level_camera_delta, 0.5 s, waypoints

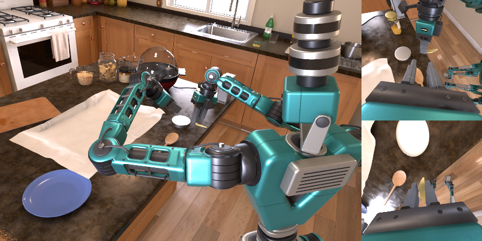R 127 620 1006, -21 97 -13, 90 24 37, 20. L 26 527 945, 60 66 44, 52 9 -85, 29. Camera 700, 5 53 85, 100 -9 0

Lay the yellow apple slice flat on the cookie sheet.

R503490496485539496499 L500500500
